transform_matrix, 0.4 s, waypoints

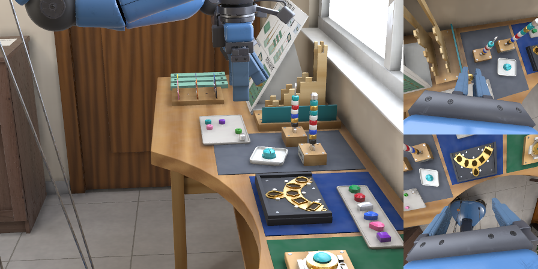R 567 -2 227, 1 1 -100, 28 -96 0, 94. L 542 371 143, 55 -5 -83, -9 -100 0, 16. Base. Camera 804 -1115 553, -25 90 -35, 97 26 -3
right matrix: 0.960 0.279 0.015 0.567 0.279 -0.960 0.008 -0.002 0.017 -0.004 -1.000 0.227; gripper: 0.094
left matrix: 0.830 -0.086 0.551 0.542 -0.073 -0.996 -0.046 0.371 0.553 -0.002 -0.833 0.143; gripper: 0.016
base: 0.000 0.000 0.000

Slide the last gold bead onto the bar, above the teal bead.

right matrix: 0.960 0.278 0.015 0.566 0.278 -0.960 0.009 -0.002 0.017 -0.004 -1.000 0.228
left matrix: 0.828 -0.090 0.553 0.600 -0.074 -0.996 -0.051 0.320 0.556 0.001 -0.831 0.183; gripper: 0.000
